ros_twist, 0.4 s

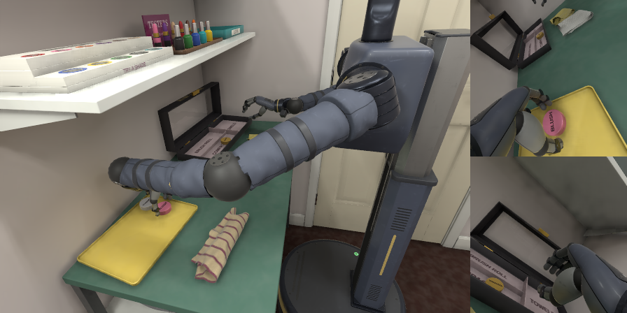R 503 -286 596, 76 1 -65, 65 1 76, 28, tips 15 25 124, 21 68 125, 4 68 125, -12 68 122, -27 71 109. L 610 300 494, 0 0 -100, -18 98 0, 63, tips 15 -8 124, 24 -86 125, 6 -86 125, -10 -41 66, -21 -39 59. Base. Camera 141 797 1021, 33 -80 -50, -94 -35 -6

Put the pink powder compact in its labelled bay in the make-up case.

right_twist: {linear: {x: 0.000, y: 0.000, z: 0.000}, angular: {x: 0.00, y: 0.00, z: 0.00}}
right_gripper: {position: 0.028}
right_thumb: {thumb_x: 0.000, thumb_y: 0.000, thumb_z: 0.000}
right_index: {index_x: 0.000, index_y: 0.000, index_z: 0.000}
right_middle: {middle_x: 0.000, middle_y: 0.000, middle_z: 0.000}
right_ring: {ring_x: 0.000, ring_y: 0.000, ring_z: 0.000}
right_little: {little_x: 0.000, little_y: 0.000, little_z: 0.000}
left_twist: {linear: {x: 0.001, y: 0.000, z: -0.030}, angular: {x: 0.00, y: 0.00, z: 0.00}}
left_gripper: {position: 0.063}
left_thumb: {thumb_x: 0.000, thumb_y: 0.000, thumb_z: 0.000}
left_index: {index_x: 0.000, index_y: 0.000, index_z: 0.000}
left_middle: {middle_x: 0.000, middle_y: 0.000, middle_z: 0.000}
left_ring: {ring_x: 0.000, ring_y: 0.000, ring_z: 0.000}
left_little: {little_x: 0.000, little_y: 0.000, little_z: 0.000}
cmd_vel: {linear: {x: 0.000, y: 0.000}, angular: {z: 0.000}}
